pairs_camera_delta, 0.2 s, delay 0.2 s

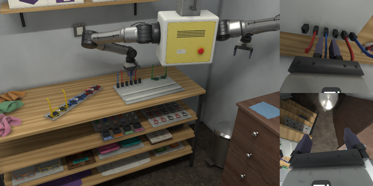R 742 -276 1870, -1 86 51, 89 24 -39, 94. L -67 -141 1927, -1 86 51, -90 21 -37, 21. Base. Camera 959, 0 -86 -51

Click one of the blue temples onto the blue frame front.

R: position x=+0 y=+0 z=+0 | L: position x=+0 y=+4 z=+2 rotation rx=+0.1 ry=+0.0 rz=+0.0 | base forward=+0 left=+0 turn_left=+0.0
